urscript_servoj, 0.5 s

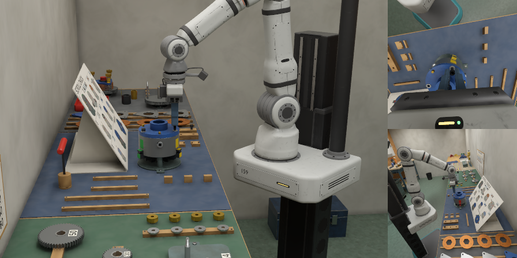R joints 24 0 125 -1 55 -161, 388 -150 149, -1 -1 -100, 68 73 -1, 12. Torso joints 439. Base. Camera 1477 1013 611, -68 -67 -29, -71 71 1
servoj([0.4223, 0.0017, 2.1896, -0.0122, 0.9552, -2.8089])
rq_move(228)
set_torso([0.439])
set_base([0.000, 0.000, 0.0000])

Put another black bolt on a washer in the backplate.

servoj([0.4223, 0.0191, 2.2082, -0.0127, 0.9182, -2.8081])
rq_move(255)
set_base([0.000, 0.000, 0.0001])
